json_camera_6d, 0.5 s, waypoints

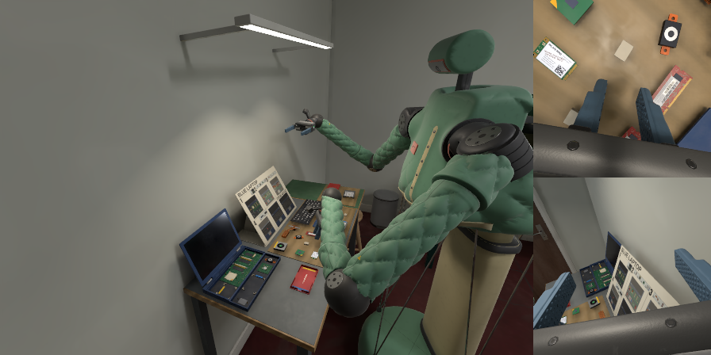R 160 -261 1380, -72 43 -55, -68 -26 68, 110. L 241 275 1168, -25 89 37, 3 -38 92, 34. Base. Camera 771, -6 -92 -38
{"right": {"position": [0.160, -0.261, 1.380], "rotation": [-0.147, -0.865, -0.480, -0.682, -0.263, 0.683], "gripper": 0.110}, "left": {"position": [0.241, 0.275, 1.168], "rotation": [-0.968, -0.240, -0.071, 0.027, -0.381, 0.924], "gripper": 0.034}, "base": [0.000, 0.000, 0.000]}

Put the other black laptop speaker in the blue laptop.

{"right": {"position": [0.160, -0.261, 1.380], "rotation": [-0.146, -0.864, -0.481, -0.682, -0.264, 0.682], "gripper": 0.110}, "left": {"position": [0.206, 0.250, 1.181], "rotation": [-0.965, -0.249, -0.080, 0.022, -0.384, 0.923], "gripper": 0.034}, "base": [0.000, 0.000, 0.000]}
